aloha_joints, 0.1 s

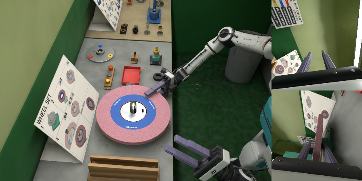R joints 63 55 -111 69 57 51 -68, 614 -272 85, 74 67 0, 0 0 -100, 51. L joints 50 61 -76 127 -63 -58 17, 548 183 362, 87 -23 43, -45 -4 89, 45. Torso joints 374. Base. Camera 662 674 1102, 1 -70 -71, -100 -2 1
[0.867, 1.070, -1.329, 2.211, -1.108, -1.008, 0.299, 0.35, 1.094, 0.961, -1.944, 1.197, 0.990, 0.897, -1.181, 0.39, 0.374, 0.000, 0.000, 0.000]

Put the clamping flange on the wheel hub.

[0.868, 1.070, -1.329, 2.213, -1.107, -1.008, 0.297, 0.35, 1.090, 0.992, -1.946, 1.219, 0.979, 0.909, -1.181, 0.39, 0.374, 0.000, 0.000, 0.000]
